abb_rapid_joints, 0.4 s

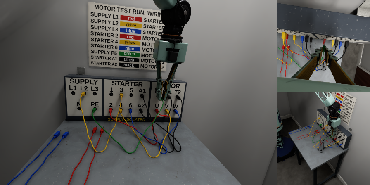R joints 38 51 79 10 46 -69, 798 -548 173, 12 6 -99, 41 -91 0, 12. Torso joints 201. Base. Camera 155 -617 337, 93 27 -24, 29 -95 7
MoveAbsJ [38.0,51.3,79.3,9.7,46.3,-68.6], vmax, fine, tool0;
g_MoveTo 11.8;
Set_torso [200.9];
Set_base [0.0,0.0,0.0];

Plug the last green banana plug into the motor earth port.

MoveAbsJ [37.7,51.4,79.3,9.9,45.7,-68.5], vmax, fine, tool0;
g_MoveTo 0.0;
Set_base [0.1,0.0,0.0];
